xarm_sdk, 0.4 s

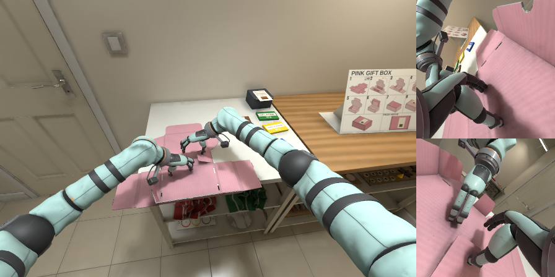R 602 -24 897, 2 19 -98, 14 97 19, 65, tips 12 0 104, 18 77 105, 4 78 105. L 525 30 875, 17 2 -98, -26 96 -2, 65, tips 11 0 104, 18 -78 106, 3 -77 105. Base. Head -8 38. Camera 123 -13 1411, 73 -11 -68, -14 -99 1
right.set_servo_cartesian([601.7, -23.9, 897.4, 168.9, -0.5, 172.0])
right.set_gripper_position(681)
right.move_thumb(12.0, 0.2, 104.0)
right.move_index(17.6, 77.2, 105.0)
right.move_middle(3.6, 77.7, 105.1)
left.set_servo_cartesian([525.0, 29.9, 874.9, -178.6, 10.0, -164.5])
left.set_gripper_position(683)
left.move_thumb(11.3, 0.0, 104.4)
left.move_index(17.7, -77.6, 105.8)
left.move_middle(3.4, -77.2, 104.9)
base.move(0.0, 0.0, 0.0)
head.move(-8.0, 37.7)

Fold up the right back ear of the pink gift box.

right.set_servo_cartesian([602.3, -16.5, 886.3, 169.7, 0.1, 171.9])
right.set_gripper_position(672)
right.move_thumb(13.0, 1.6, 105.0)
right.move_index(17.6, 77.4, 105.0)
right.move_middle(3.9, 77.5, 105.1)
left.set_servo_cartesian([526.3, 32.5, 865.8, -177.7, 9.9, -164.2])
left.set_gripper_position(551)
left.move_thumb(13.7, -12.3, 104.5)
left.move_index(17.4, -71.8, 105.6)
left.move_middle(3.4, -73.2, 104.9)
